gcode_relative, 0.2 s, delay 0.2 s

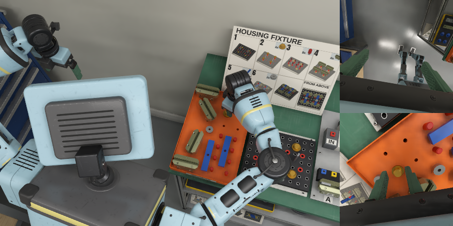R 592 -270 83, 0 0 -100, -95 30 0, 36. L 414 293 361, 0 0 -100, 0 -100 0, 110. Base. Camera -37 -343 1294, 40 22 -89, 35 -93 -8

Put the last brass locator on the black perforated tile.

T1 G91 G1 X0.4 Y2.5 Z-8.8 A0.1 B-0.1 C0.2 S35.7
